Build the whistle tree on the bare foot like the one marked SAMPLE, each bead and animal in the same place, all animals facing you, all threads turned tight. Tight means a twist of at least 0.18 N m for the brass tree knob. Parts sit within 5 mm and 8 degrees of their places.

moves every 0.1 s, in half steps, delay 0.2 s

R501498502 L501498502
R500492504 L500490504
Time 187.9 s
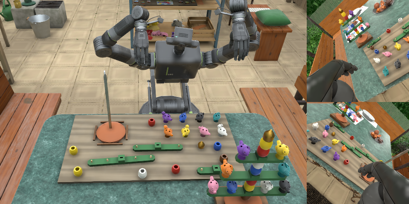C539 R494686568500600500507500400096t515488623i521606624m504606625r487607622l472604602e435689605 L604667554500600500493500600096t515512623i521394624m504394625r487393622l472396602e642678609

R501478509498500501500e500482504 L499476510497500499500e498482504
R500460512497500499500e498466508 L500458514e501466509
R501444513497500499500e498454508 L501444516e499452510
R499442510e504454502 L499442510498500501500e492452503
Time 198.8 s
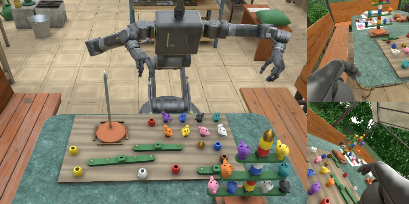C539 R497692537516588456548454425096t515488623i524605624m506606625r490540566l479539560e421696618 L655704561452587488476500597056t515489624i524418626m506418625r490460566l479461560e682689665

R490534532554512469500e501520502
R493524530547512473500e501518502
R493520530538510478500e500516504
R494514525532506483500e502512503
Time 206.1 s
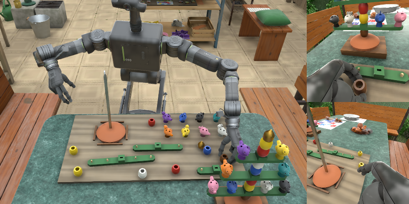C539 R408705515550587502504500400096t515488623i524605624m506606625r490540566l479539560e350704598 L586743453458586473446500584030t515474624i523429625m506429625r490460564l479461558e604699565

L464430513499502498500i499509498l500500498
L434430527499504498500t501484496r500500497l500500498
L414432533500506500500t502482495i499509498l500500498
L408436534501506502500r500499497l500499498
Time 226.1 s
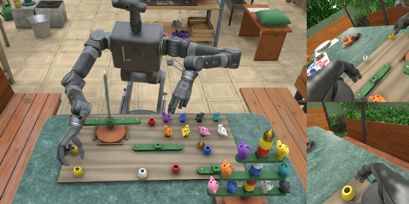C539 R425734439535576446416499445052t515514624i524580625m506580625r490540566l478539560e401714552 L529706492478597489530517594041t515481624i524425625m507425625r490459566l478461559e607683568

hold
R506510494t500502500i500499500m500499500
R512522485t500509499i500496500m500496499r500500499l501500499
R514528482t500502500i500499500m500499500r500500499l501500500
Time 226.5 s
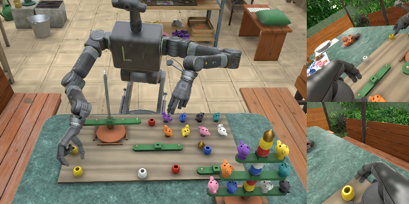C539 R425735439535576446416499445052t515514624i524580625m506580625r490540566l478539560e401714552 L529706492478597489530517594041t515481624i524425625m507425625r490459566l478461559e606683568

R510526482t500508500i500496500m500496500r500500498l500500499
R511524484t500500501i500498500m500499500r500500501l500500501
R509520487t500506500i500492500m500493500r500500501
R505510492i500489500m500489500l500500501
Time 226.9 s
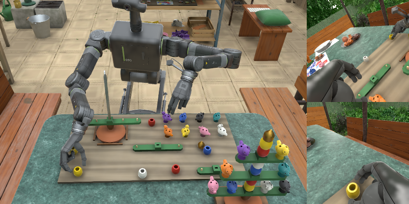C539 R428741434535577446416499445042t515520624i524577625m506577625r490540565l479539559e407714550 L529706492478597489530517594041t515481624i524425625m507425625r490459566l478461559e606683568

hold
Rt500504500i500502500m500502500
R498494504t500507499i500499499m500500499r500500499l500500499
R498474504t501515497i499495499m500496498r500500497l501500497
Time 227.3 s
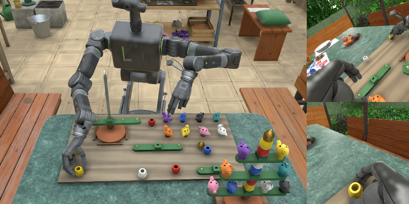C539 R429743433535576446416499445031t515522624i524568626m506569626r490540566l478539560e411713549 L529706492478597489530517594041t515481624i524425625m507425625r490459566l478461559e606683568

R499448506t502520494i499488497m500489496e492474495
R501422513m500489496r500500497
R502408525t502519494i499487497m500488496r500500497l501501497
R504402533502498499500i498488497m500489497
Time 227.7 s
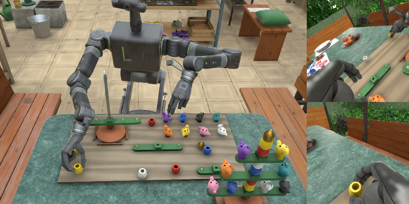C539 R429736433535576446416499446029t515526624i524569625m506570625r490540564l479539557e410711549 L529706491478597489530517594041t515481624i524425625m507425625r490459566l478461559e606683568

R503394536502496499500t502520494r500500497
R506394539500496500500r500500497l500500498e476462499
R506394539500496500500e478458499
R508396540500496500500r500501497l500500498e485458498
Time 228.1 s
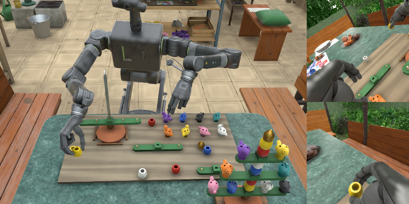C539 R430716439536577447417500444028t515525624i524568625m506569625r490540560l479540555e404706549 L529706492478597489530517594041t515481624i524425625m507425625r490459566l478461559e606683568

R512398542500496500500e491458496
R517400546500496500500
R519400549500494500500r499501499l500501499
R523402552500494500500
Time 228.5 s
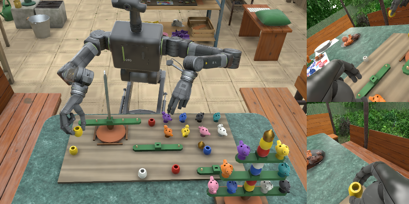C539 R432695448537577447418499442028t515525624i524568625m506569625r490541557l479540552e400698549 L529706492478597489530517594041t515481624i524425625m507425625r490459566l478461559e606683568

R527406554502494499500
R532412555502492499500r500501499l500501499
R536414558500492500500e507452500
R538418564500492500500e506450501
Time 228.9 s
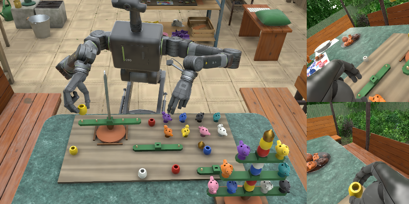C539 R438676458539577449421500439028t515525624i524568625m506569625r490541557l478541552e400689548 L529706492478597489530517594041t515481624i524425625m507425625r490459566l478461559e606683568

R538418568500490500500e498440508
R539426573500490500500e499446510
R537434578500490500500e503456508
R539448584502488499500e501470506
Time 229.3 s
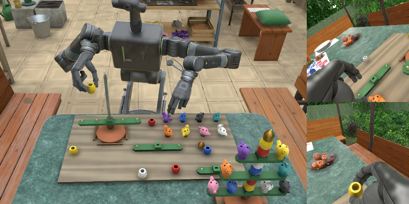C539 R446659471542577451425499434028t515525624i524568625m506569625r490542556l478542551e401678549 L529706492478597489530517594041t515481624i524425625m507425625r490459566l478461559e606683568

R535458586502488499500e489464512
R525470577500490500500e476466518
R515484561500492500500e474470519
R508492535
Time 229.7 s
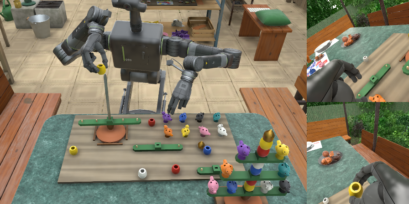C539 R454649488546577455430500428028t515525624i524568625m506569625r490542556l478542551e400670551 L529706492478597489530517594041t515481624i524425625m507425625r490459566l478461559e606683568

hold
hold
hold
hold
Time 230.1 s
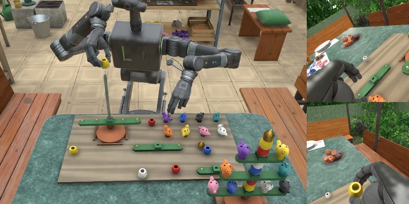C539 R456648494547577456432499427028t515525624i524568625m506569625r490542556l478542551e396666553 L529706492478597489530517594041t515481624i524425625m507425625r490459566l478461559e606683568

hold
hold
R496496505
R496496505
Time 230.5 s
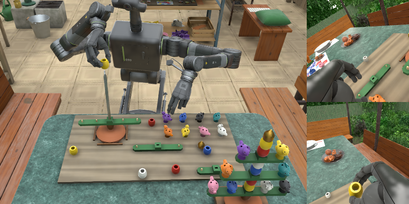C539 R456648494547577456432500427028t515525624i524568625m506569625r490542556l478542551e396666553 L529706492478597489530517594041t515481624i524425625m507425625r490459566l478461559e606683568

hold
hold
R498516501502500503500e489500505
R499534498503498505500e484496508
R497546499505500504500e476502510
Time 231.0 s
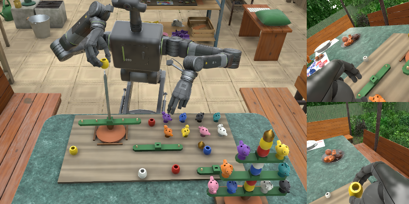C539 R455648494547577456432500427028t515525624i524568625m506569625r490542556l478542551e396666553 L529706492478597489530517594041t515481624i524425625m507425625r490459566l478461559e606683568

R498546504e471510511
R498556504500500500500e473526505
R498562501e475538502
R498580501e480548498
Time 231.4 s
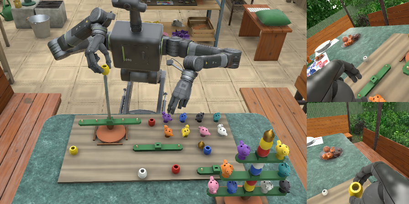C539 R455657494545579458432499427028t515525624i524568625m506569625r490542556l478542551e392666555 L529706492478597489530517594041t515481624i524425625m507425625r490459566l478461559e606683568

R499598503e474564500 L499498503
R499606503t503521494i499490497m499490497r500501500e473568503
R499608503e477566505
R499606503e481564507
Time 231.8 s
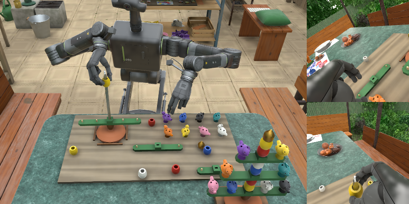C539 R455671494545579458432499426028t515525624i524568625m506569625r490542556l478542551e386676555 L529706492478597489530517594041t515481624i524425625m507425625r490459566l478461559e606683568

R499608503e482564509
R499608503e483564511
R499602503e486560511
R499584503e490548511
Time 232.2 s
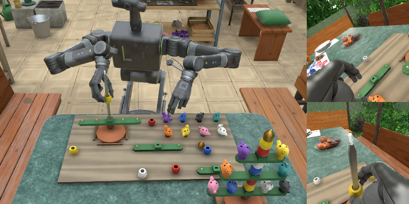C539 R455696494545579458432499426028t515525624i524569625m505569625r490543556l478542551e382690557 L529706492478597489530517594041t515481624i524425625m507425625r490459566l478461559e606683568

R499560503t502515496i499492498m500492497
R498542504t501505499i500497499m500497499
R498532504t500499500i500501500m500501500
R498518501t500499500i500501500
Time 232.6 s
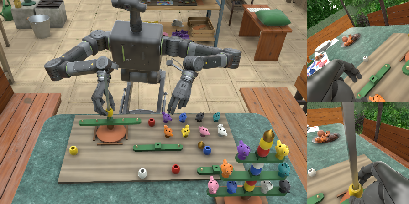C539 R455714494545579458432499426029t515525624i524569625m505569625r490543556l478542551e380700559 L529706492478597489530517594041t515481624i524425625m507425625r490459566l478461559e606683568

Rt500499500i500502500m500502500
Rt500498500i500502500m500502500
Rt500494500i500506500m500506500r500499501l500499501
Rr500500503
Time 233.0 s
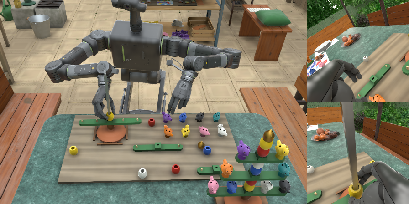C539 R455719494545579458433499426033t515523624i524570625m505571625r490543556l478542551e379703560 L529706492478597489530517594041t515481624i524425625m507425625r490459566l478461559e606683568

Rm501504500r500499504l501498505
Rr500497504l501499503
R498498501r500498506l501499506
hold
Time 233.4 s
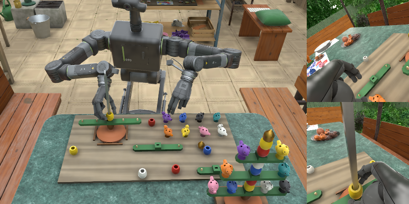C539 R455719494545579458432499426044t515518624i524576625m506576625r490542559l478541553e379703560 L529706492478597489530517594041t515481624i524425625m507425625r490459566l478461559e606683568

Rl500499504
Rr500500502l500500502
hold
hold
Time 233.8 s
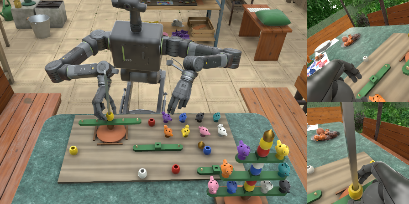C539 R455719494545579458432499426044t515517624i524576625m506577625r490540565l479539559e379703560 L529706492478597489530517594041t515481624i524425625m507425625r490459566l478461559e606683568

R488478515 L523510502500508496500t500506500i500494500m500494500
R478458525 L548524501502518492500
R464448530499494503500 L574538501503526486500
R455456526500488507500e455472533 L585546501502532485500m500498500
R443470515499478510500e444478547 L590550500504534483500
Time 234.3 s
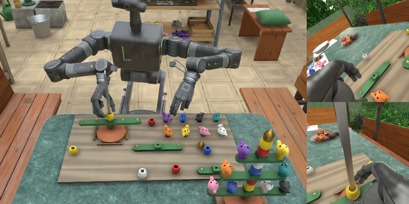C539 R453715496545579458432499426044t515517624i524576625m506577625r490540566l478539560e378701561 L533709492480598491536516592049t515485624i524421625m507421625r490459566l478461559e608684571

R438482506499470513500e441486556 L590550500504534483500
R432492500498468515500e441494561 L591550502504534483500
R432492498496468517500e448492561 L588546501502534485500
R433492499496466517500 L574538501500528486500
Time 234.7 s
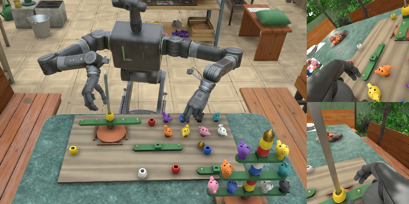C539 R443709499545582464444495417045t515517624i524576625m506577625r490540566l478539560e367697570 L552719492490599497557508582053t515487624i524419625m507419625r490459566l478461559e612687577

R433492499496466517500 L555528501500520488500
R433494499496466517500 L528514504500512493500
R433494499498466515500 L508502502501504497500
R434492501498468515500
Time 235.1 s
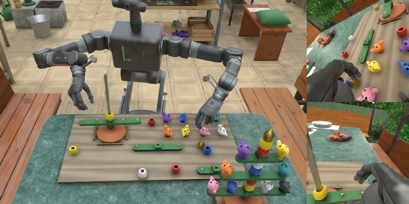C539 R429708499543586473466487407045t515517624i524576625m506577625r490540566l478539560e357695582 L568728492499600500572501569053t515487624i524419625m507419625r490459566l478461559e612689580

R433492499497468518500
R435492498497466518500
R436494500496466517500
R436494500496466517500
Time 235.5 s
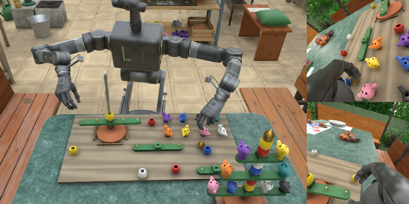C539 R415707499538591481491483402045t515517624i524576625m506577625r490540566l478539560e352694591 L569728492500600500574500568053t515487624i524419625m507419625r490459566l478461559e612689579

R434494501497466518500
R437492502497468518500
R439492501496468517500
R451494500497474514500
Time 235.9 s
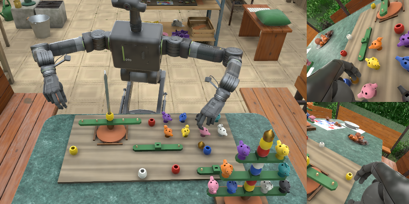C539 R402706498531594487517482403045t515517624i524576625m506577625r490540566l478539560e351694594 L569728492500600500574500568053t515487624i524419625m507419625r490459566l478461559e612689579

R462496500499480510500
R479496501499488506500e501492497 L501498502
R494496501499496503500
hold
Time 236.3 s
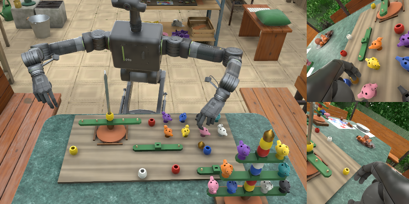C539 R392706498524597490534482408045t515517624i524576625m506577625r490540566l478539560e351693593 L569728492500600500574500568053t515487624i524419625m507419625r490459566l478461559e612689579

hold
hold
hold
hold
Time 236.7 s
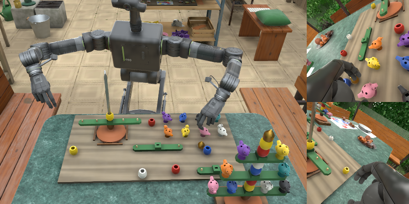C539 R390706498523597491538483409045t515517624i524576625m506577625r490540566l478539560e351692593 L569728492500600500574500568053t515487624i524419625m507419625r490459566l478461559e612689580

R501500502
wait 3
L499514503t500497500i500501500m500501500
L501530502t500492500i500504500m500504500r500500499l501500499
L501540502t500497500i500501500m500501500r500501500l501500500
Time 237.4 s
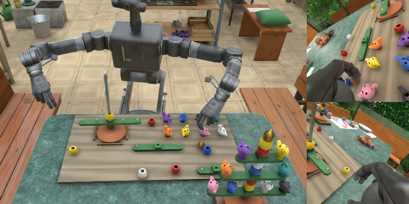C539 R391706498523597491538483409045t515517624i524576625m506577625r490540566l478539560e351692593 L569728492500600500574500568053t515487624i524419625m507419625r490459566l478461559e612689579

L501536502t500493499i500504499m500504499r500500499l500500499
L501532502t500498500i500504500m500504500r500500501l500500501
L499528503t500492500i500510500m500510500
L499516503t500499500i500500501m500500501
